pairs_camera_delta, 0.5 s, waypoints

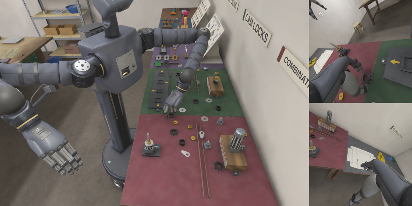R -276 163 563, 5 75 66, 85 32 -43, 96, tips 15 -12 123, 21 106 124, 4 106 125, -13 107 122, -28 104 102. L 93 47 1020, 5 75 66, 74 -48 48, 49, tips 15 -15 124, 24 -79 125, 7 -78 125, -10 -40 66, -21 -39 59. Camera 753, -5 -75 -66

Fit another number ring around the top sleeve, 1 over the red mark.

R: position x=+0 y=+0 z=+0 thumb thumb_x=+0 thumb_y=+0 thumb_z=+0 ring ring_x=+0 ring_y=+0 ring_z=+0 | L: position x=+2 y=+19 z=+17 grip=-1 thumb thumb_x=+0 thumb_y=-1 thumb_z=+0 index index_x=+0 index_y=+0 index_z=+0 middle middle_x=+0 middle_y=+0 middle_z=+0 ring ring_x=+0 ring_y=+0 ring_z=+0 little little_x=+0 little_y=+0 little_z=+0
